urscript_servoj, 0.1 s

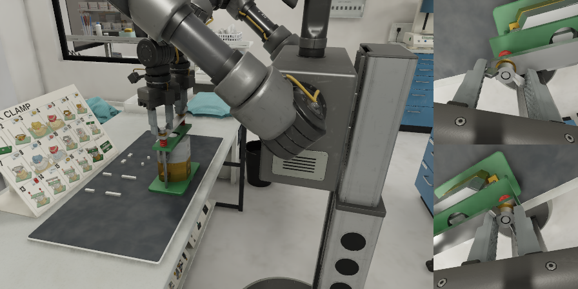R joints 131 12 -113 115 -60 31 25, 437 -86 1046, 0 0 -100, -20 -98 0, 20. L joints 132 11 -113 116 -58 31 -9, 428 78 1046, -1 0 -100, -42 -91 0, 44. Torso joints 680. Base. Camera 46 827 1386, 26 -87 -43, -96 -28 0
servoj([2.2935, 0.2117, -1.9756, 2.0106, -1.0445, 0.5408, 0.4320]) # right
rq_move(208) # right
servoj([2.3076, 0.1869, -1.9756, 2.0277, -1.0183, 0.5453, -0.1566]) # left
rq_move(152) # left
set_torso([0.680])
set_base([0.000, 0.000, 0.0000])

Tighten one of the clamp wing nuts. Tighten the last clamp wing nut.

servoj([2.2714, 0.2215, -1.9352, 2.0060, -1.0914, 0.5361, 0.8766]) # right
rq_move(255) # right
servoj([2.3431, 0.1733, -2.0211, 2.0282, -0.9647, 0.5594, -0.6552]) # left
rq_move(175) # left
set_torso([0.678])
set_base([0.000, 0.000, 0.0004])
